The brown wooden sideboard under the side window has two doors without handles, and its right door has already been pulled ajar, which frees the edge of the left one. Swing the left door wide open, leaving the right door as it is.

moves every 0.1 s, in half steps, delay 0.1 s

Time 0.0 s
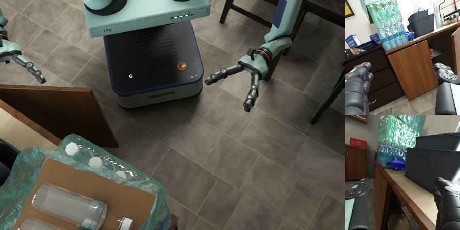C567 R361786395539507408409486460153t500408677i515590678m485590678e351697478 L544810398431507428432529567152t500592677i515409678m485409678e591722481

hold
L491500496504500499500t500496500i500504500m500504500
L476502490508500500500t500493500i500508500m500508500
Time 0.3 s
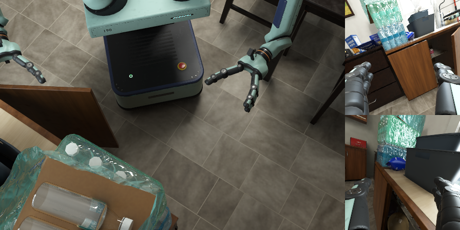C567 R361786395539507408409486460153t500408677i515590678m485590678e351697478 L544810398431507428432529567152t500592677i515410678m485410678e591722481

L452504483516498501500t500490500i500510500m500510500
L430506475527496501500t500490500i500510500m500510500
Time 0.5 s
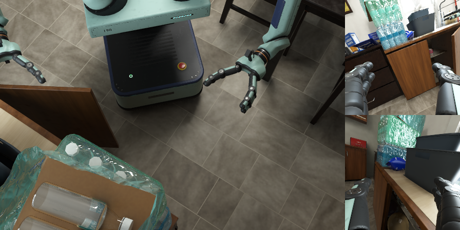C567 R361786395539507408409486460153t500408677i515590678m485590678e351697478 L541811397431510428432526568148t500586677i515416678m485416678e589721480

L412504468533496500500t500491500i500510500m500510500
L401506464536496499500t500493500i500510500m500510500
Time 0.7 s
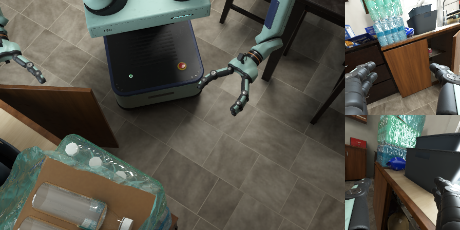C567 R361786395539507408409486460153t500408677i515590678m485590678e351697478 L532811394432517428431518570135t500579677i515423678m485423678e585718477

L399508462538496497500t500494500i500510500m500510500
L397508463538496495500t500494500i500511500m500511500
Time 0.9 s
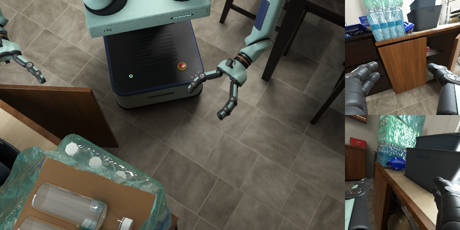C567 R361786395539507408409486460153t500408677i515590678m485590678e351697478 L519813389433529431430507571121t500574677i515430678m485430678e573711472

L397508463536494495500t500493500i500509500m500509500
L397508463535494493500t500493500i500504500m500504500
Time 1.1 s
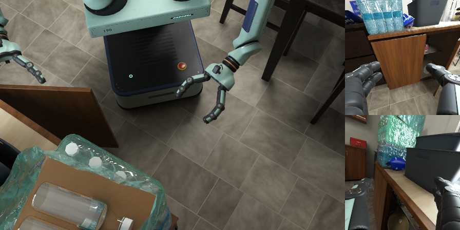C567 R361786395539507408409486460153t500408677i515590678m485590678e351697478 L508814385435538435429498570111t500570677i515437678m485437678e564708469

L395508463533494492500t500492500i500503500m500503500
L395508463531492490500t500499500i500504500m500504500
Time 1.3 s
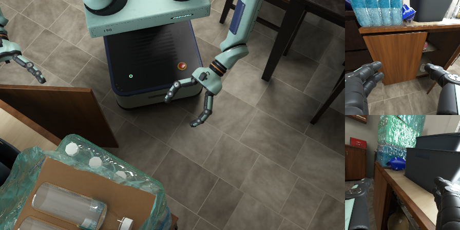C567 R361786394539507408409486460153t500408677i515590678m485590678e351697478 L500815382436546438428493569106t500567677i515438678m485438678e559706467

L396510465529492490500t500489501i500514500m500514500
L396510465526490489500t500501500i500500499m500500499
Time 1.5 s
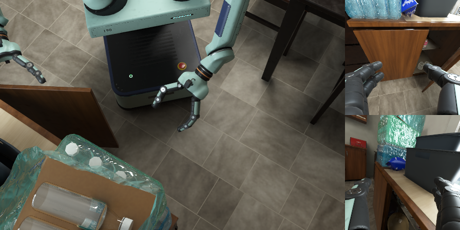C567 R361786395539507408409486460153t500408677i515590678m485590678e351697478 L489816379439554442426488566102t500565677i515441678m485441678e550704464

L394510467522488490500t500499499i500496500m500496500
L392512470520488488500
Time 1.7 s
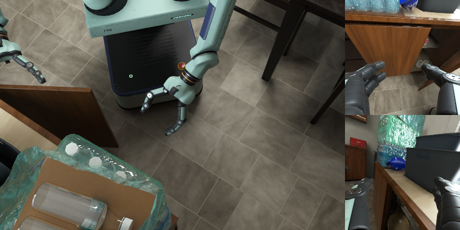C567 R361786394539507408409486460153t500408677i515590678m485590678e351697478 L478818375443562445423485562095t500561678i515444678m485444678e541703462

L394512469516486487500i500497500m500497500
L396512469512484486500
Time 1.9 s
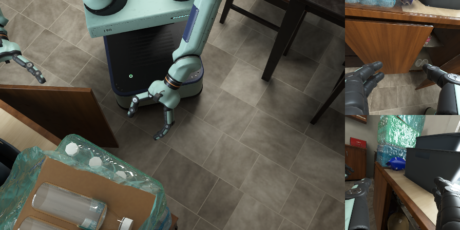C567 R361786394539507408409486460153t500408677i515590678m485590678e351697478 L464820371450569448419484556100t500562677i515440678m485440678e527704458

L401512474508482486500
L410512478504482489500
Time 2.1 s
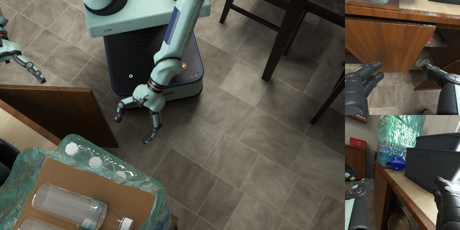C567 R361786395539507408409486460153t500408677i515590678m485590678e351697478 L456821369455572448416485552100t500562677i515439678m485439678e520704457

L419512481502482489500
L423512480500480488500
